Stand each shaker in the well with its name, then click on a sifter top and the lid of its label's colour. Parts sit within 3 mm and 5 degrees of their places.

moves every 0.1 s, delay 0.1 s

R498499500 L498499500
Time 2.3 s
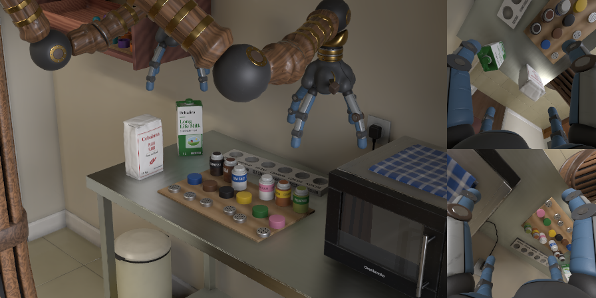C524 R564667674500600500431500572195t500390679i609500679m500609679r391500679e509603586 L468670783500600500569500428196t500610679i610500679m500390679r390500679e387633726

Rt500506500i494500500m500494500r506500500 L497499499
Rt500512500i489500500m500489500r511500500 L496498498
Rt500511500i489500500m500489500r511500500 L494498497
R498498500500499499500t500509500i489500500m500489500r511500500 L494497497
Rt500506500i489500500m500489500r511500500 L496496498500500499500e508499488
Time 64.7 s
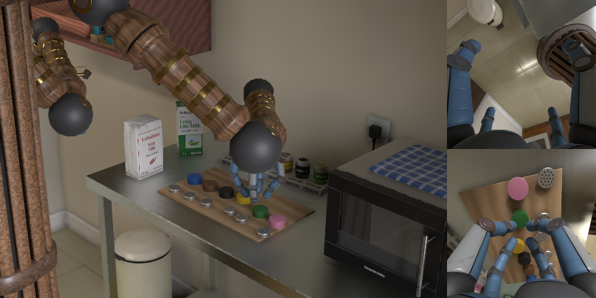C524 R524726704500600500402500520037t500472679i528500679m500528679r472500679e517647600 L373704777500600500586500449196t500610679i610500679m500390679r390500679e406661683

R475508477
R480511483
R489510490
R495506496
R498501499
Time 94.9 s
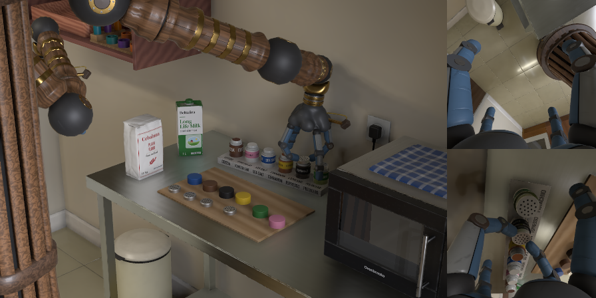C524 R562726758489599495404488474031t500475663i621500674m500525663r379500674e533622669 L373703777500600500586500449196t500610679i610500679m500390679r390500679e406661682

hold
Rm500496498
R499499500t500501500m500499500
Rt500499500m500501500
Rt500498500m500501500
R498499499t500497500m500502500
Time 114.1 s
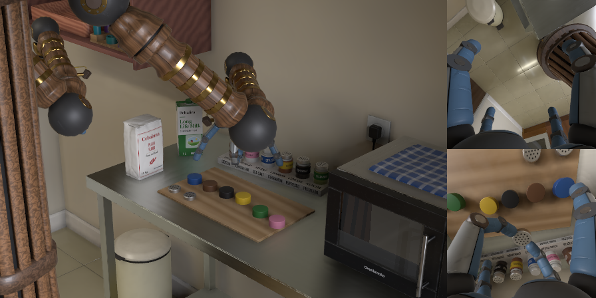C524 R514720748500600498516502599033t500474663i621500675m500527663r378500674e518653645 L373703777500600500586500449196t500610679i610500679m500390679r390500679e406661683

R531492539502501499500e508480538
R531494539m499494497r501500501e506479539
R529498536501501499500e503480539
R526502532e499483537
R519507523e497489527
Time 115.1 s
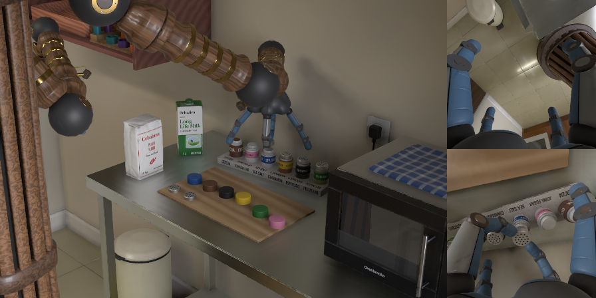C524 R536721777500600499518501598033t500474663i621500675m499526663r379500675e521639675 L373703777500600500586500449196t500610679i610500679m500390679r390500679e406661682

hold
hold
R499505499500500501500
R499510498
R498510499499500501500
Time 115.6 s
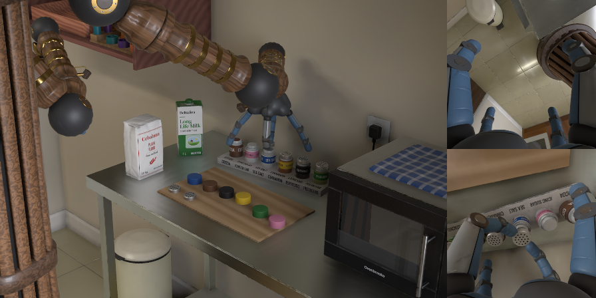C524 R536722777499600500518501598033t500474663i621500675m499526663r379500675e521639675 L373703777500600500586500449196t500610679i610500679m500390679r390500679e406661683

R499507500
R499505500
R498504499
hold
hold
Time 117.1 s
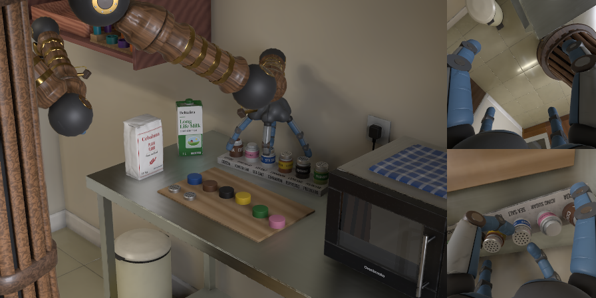C524 R536727777498600499518502598043t500469663i625500672m499531663r374500673e519640676 L373703777500600500586500449196t500610679i610500679m500390679r390500679e406661682

Ri514500490m501501500r485500489
R498498499i510500492r489500492
Ri507500495
Rr495500496
Ri502500498
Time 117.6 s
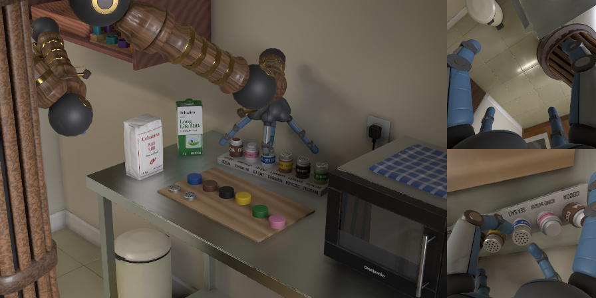C524 R536727777498600499518502598046t500467663i645500659m500533663r356500660e519641676 L373703777500600500586500449196t500610679i610500679m500390679r390500679e406661682

hold
hold
R496490497i501500499
R491482493500501500500r498500498
R480483483501503500500
R469489474500507500500e500514472
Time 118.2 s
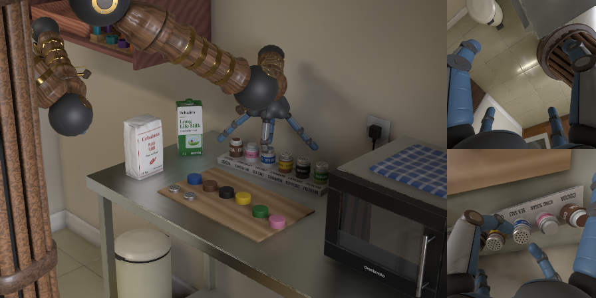C524 R535723775498600499519501598046t500467663i646500657m500533663r356500659e520641673 L373704777500600500586500449196t500610679i610500679m500390679r390500679e406661683

R465496472500512500500e496518473
R466501474499516500500r497500497e490521476
R469505476499518500500e486522480
R473506478499518500500e485521482
R475506480499518500500e484521484
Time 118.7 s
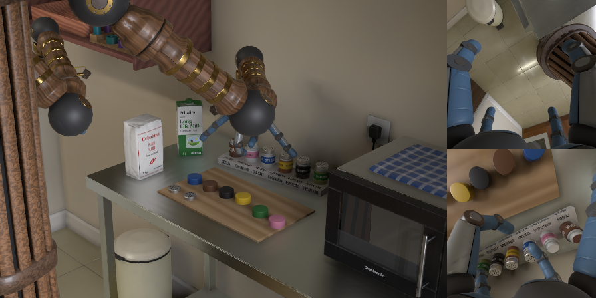C524 R518721761499600500542500591046t500467663i646500657m500533663r356500660e517652657 L373703777500600500586500449196t500610679i610500679m500390679r390500679e406661683

R476506481500518500500e483520485
R476505481500517500500
R477505481499517500500
R476506481499518500500
R476506482500518500500
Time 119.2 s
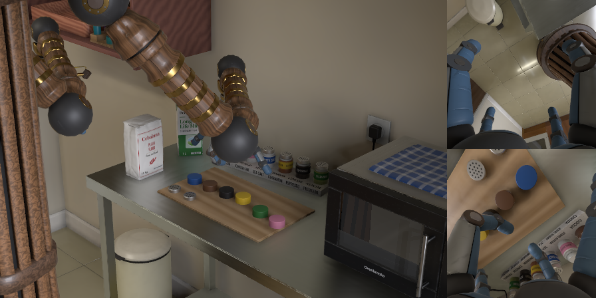C524 R505725751499600500571500571046t500467663i646500657m500533663r356500660e506664647 L373703777500600500586500449196t500610679i610500679m500390679r390500679e406661683

R476505481500517500500
R475506479499517500500e475517486
R472507478499518499500e472517484
R470508476499517499500e467518482
R468509475499514500500e478512478
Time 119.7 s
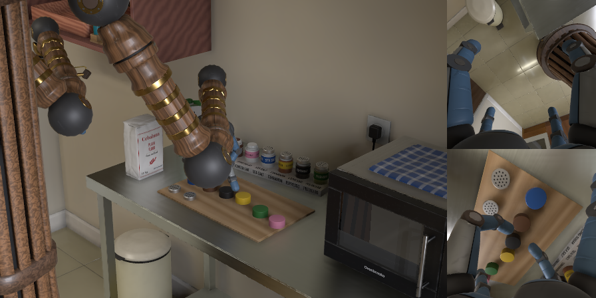C524 R492728739500600501591500542046t500467663i646500657m500533663r356500660e490675636 L373703777500600500586500449196t500610679i610500679m500390679r390500679e406661683

R467511474499510500500e493503477
R475511479499505500500e498500481
R485510486
R492506493
hold
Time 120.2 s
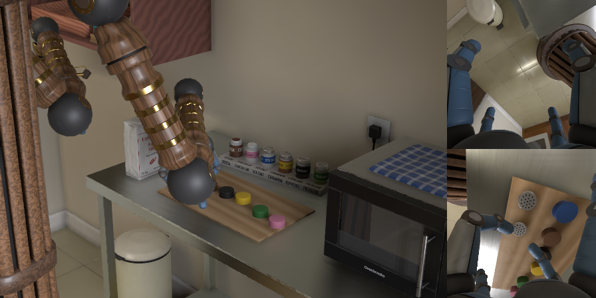C524 R478734728501600501596499526046t500467663i646500657m500533663r356500660e483679625 L373703777500600500586500449196t500610679i610500679m500390679r390500679e406661683

hold
hold
hold
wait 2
R500500499
hold
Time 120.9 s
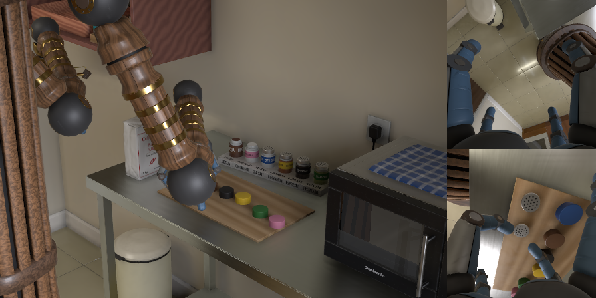C524 R477735728500600500596500527046t500467663i646500657m500533663r356500660e483679625 L373703777500600500586500449196t500610679i610500679m500390679r390500679e406661683

hold
hold
R499507500
R499514500
R499514500
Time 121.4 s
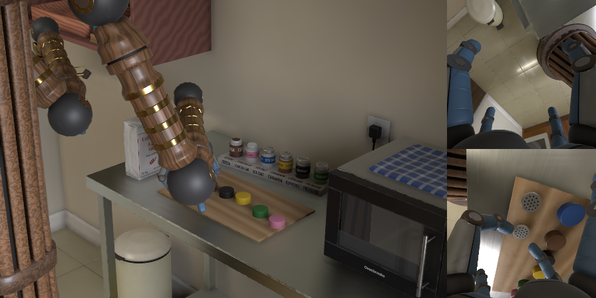C524 R478736727500600500596500527046t500467663i646500657m500533663r356500660e483679624 L373703777500600500586500449196t500610679i610500679m500390679r390500679e406661683

R498511499
R498507499
R499503500
R499501500
hold
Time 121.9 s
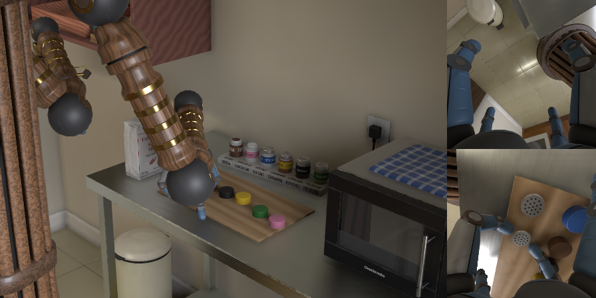C524 R478742727500600500596500527046t500467663i646500657m500533663r356500660e483679624 L373703777500600500586500449196t500610679i610500679m500390679r390500679e406661683

hold
Rt500502500m500497500r498500498
Rt500507500m500491500
R499500500t500511500m500488500
Rt500506500m500495500r497500497
Rt500501499m500499499
Rt500502497i497500503m500496496r498500498
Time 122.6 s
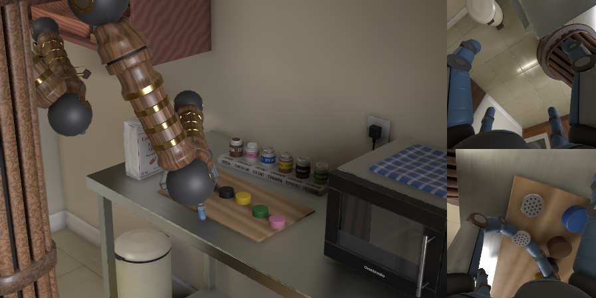C524 R478742728500600500596500527033t500474664i646500657m500526664r357500661e483679624 L373703777500600500586500449196t500610679i610500679m500390679r390500679e406661683

Rt500503497i493500506m500494496r503500502
Ri492500506r505500504
Ri492500506r506500504
Ri492500506r503500502
Ri492500505r501500501
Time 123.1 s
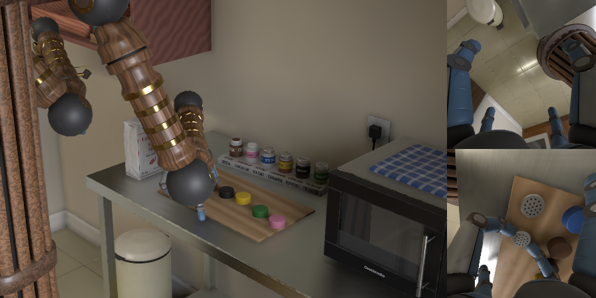C524 R478742728500600500596500527033t500474662i639500663m500526662r365500667e483679624 L373703777500600500586500449196t500610679i610500679m500390679r390500679e406661683

Ri492500505
Ri492500505
hold
Ri494500504
R499499499i493500504r501500500
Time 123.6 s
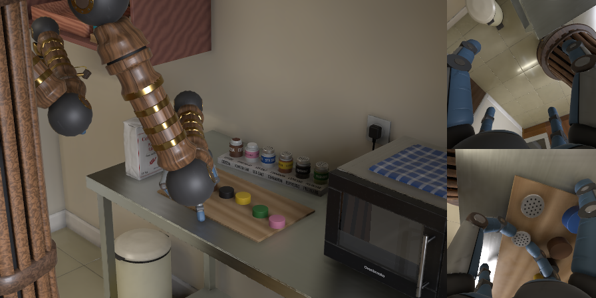C524 R478742728500600500596500527033t500474663i628500671m500526662r368500669e483679624 L373703777500600500586500449196t500610679i610500679m500390679r390500679e406661683

R499495499
R499491499
R500486501
R503481505i499500501m500496498r494500496
R510477514i501500499r493500495
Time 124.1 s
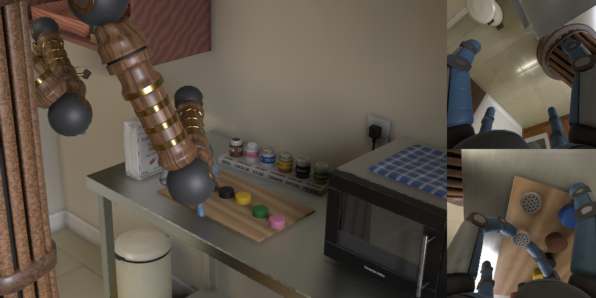C524 R478738728500600500596500527033t500474663i621500674m500526662r374500673e483679624 L373703777500600500586500449196t500610679i610500679m500390679r390500679e406661683

R517475523i502500499r493500495
R522479528m500495498e513495532
R524484531i501500500e521489532
R526486533i499500501m500495497e525485533
R528487536i498500501r496500497e527482534
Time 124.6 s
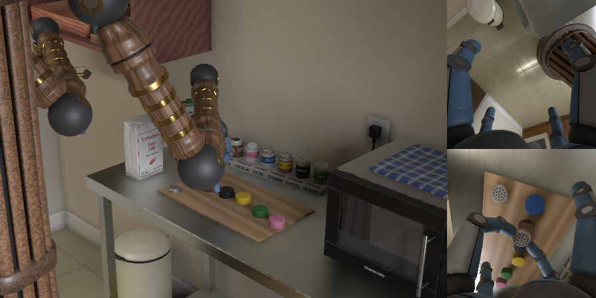C524 R490727742499600499596501527033t500474663i624500673m500526663r372500672e488676639 L373703777500600500586500449196t500610679i610500679m500390679r390500679e406661683

R530488537e527479535
R530488538e526476535
R530488538e524475535
R530489538e521474535
R530490538e518473535
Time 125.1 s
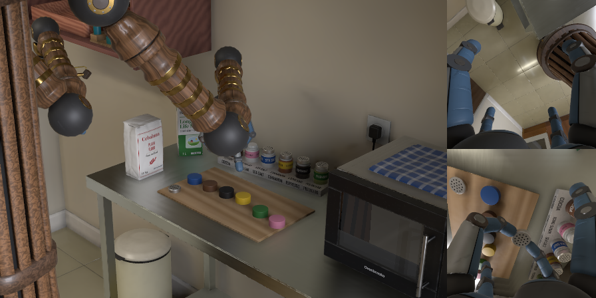C524 R506721764499600499596501527033t500474663i621500674m500526663r373500672e503664659 L373704777500600500586500449196t500610679i610500679m500390679r390500679e406661682

R530491537e515472536
R530494536e511473535
R528498534e507474534
R521503525
R513508513
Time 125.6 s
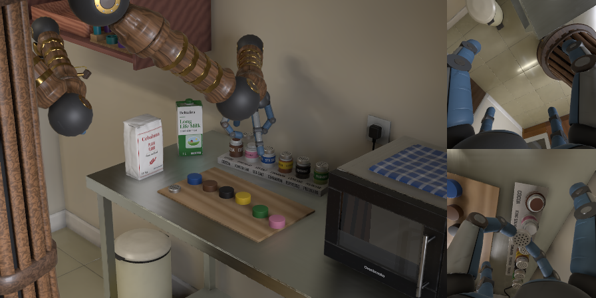C524 R522718784499600499596501527033t500474663i621500674m500526663r373500672e509649679 L373703777500600500586500449196t500610679i610500679m500390679r390500679e406661682

R506507504
R502502500
R500500499
hold
hold
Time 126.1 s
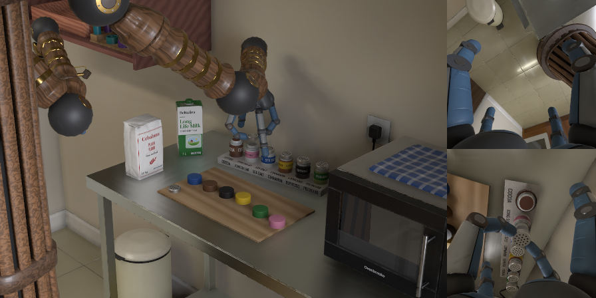C524 R524721786500600500596500527033t500474663i621500674m500526663r373500672e509647683 L373703777500600500586500449196t500610679i610500679m500390679r390500679e406661682

R499504500501500499500
R499512500502500499500
R498513500
R498509499
R499506499
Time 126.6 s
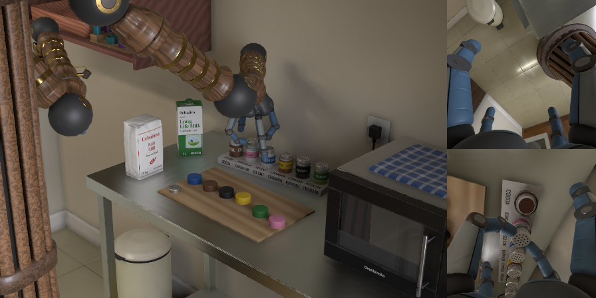C524 R524726787500600502596499527033t500474663i621500674m500526663r373500672e508649682 L373703777500600500586500449196t500610679i610500679m500390679r390500679e406661682

R499505500
R499502500
hold
hold
Rt500502499m500497499r497500498
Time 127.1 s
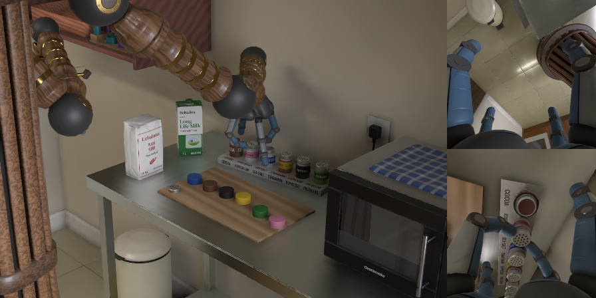C524 R524728787501600502596499527033t500474663i621500674m500526663r373500672e507649683 L373703777500600500586500449196t500610679i610500679m500390679r390500679e406661682

Rt500501500m500499500r499500499
Rt500499500m500501500r499500500
R499498499t500498500m500501500
Rt500497499m500502499
Rm500503499r499500499
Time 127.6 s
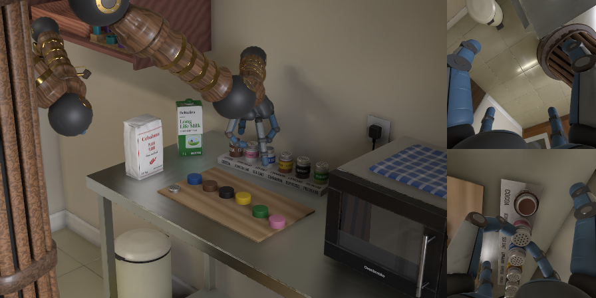C524 R524727787501600502596499527036t500472663i621500674m500527663r374500673e507649682 L373703777500600500586500449196t500610679i610500679m500390679r390500679e406661682

Rt500496500i508500496m500505500r493500496
Ri515500491r488500491
Ri516500489r486500490
R498498500i515500489r488500490
Ri511500491m500501500r492500493
